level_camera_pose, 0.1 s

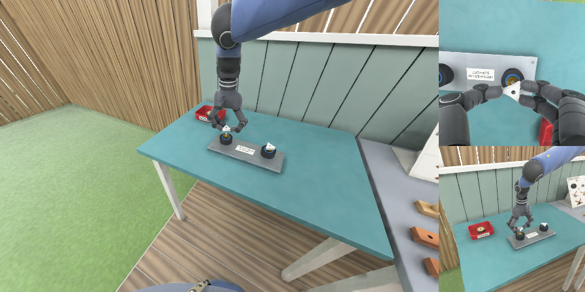R 31 356 522, 1 100 1, -89 1 45, 28, tips 0 -27 158, 15 24 160, -15 23 160. Camera 454, 0 65 76, 100 0 0
R508589380501600501411501545028t500500500i500500500m500500500

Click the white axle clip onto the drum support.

R508592380501600500411501545014t500504498i500497499m500496499
